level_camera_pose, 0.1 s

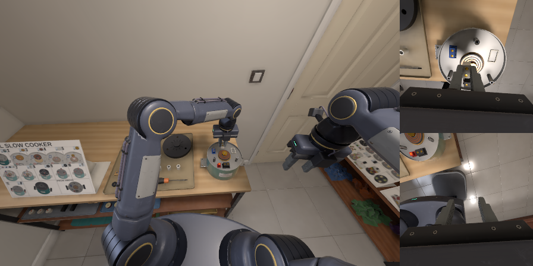R 295 371 200, 0 100 0, 99 0 -11, 48. L 116 543 422, -1 100 -1, 100 1 4, 15. Base. Camera 1593, 0 74 68, 100 0 0
R574593300500600500599500489048 L529636355499600499600501504015 B500500500

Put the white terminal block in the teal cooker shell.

L542636358500600500600500503000
